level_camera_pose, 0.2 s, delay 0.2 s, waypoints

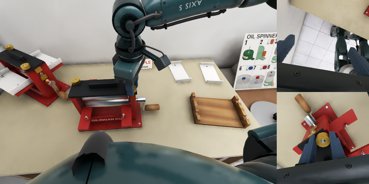R -18 310 278, 0 100 1, -32 1 -95, 26. L -443 125 86, 0 100 0, 97 0 26, 110. Base. Head -15 50. Camera 502, 0 76 64, 100 0 0
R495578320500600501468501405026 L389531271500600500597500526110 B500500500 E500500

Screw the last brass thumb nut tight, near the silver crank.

R495577320500600502406501467000 E499500
